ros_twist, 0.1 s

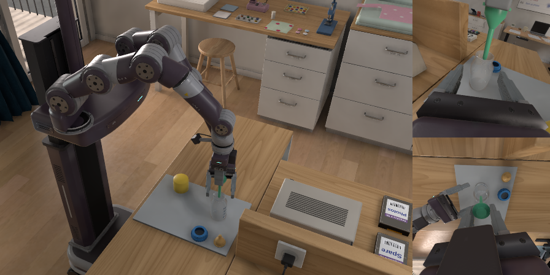R 549 -90 204, 0 0 -100, 21 -98 0, 38. L 539 -53 86, 32 -91 -26, -94 -33 0, 77. Base. Camera 890 -1004 1173, -31 71 -64, 91 41 2

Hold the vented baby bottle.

right_twist: {linear: {x: -0.005, y: -0.008, z: -0.114}, angular: {x: 0.00, y: 0.00, z: 0.00}}
right_gripper: {position: 0.028}
left_twist: {linear: {x: 0.040, y: -0.118, z: -0.088}, angular: {x: -0.02, y: 0.02, z: 0.01}}
left_gripper: {position: 0.074}
cmd_vel: {linear: {x: 0.000, y: 0.000}, angular: {z: 0.00}}
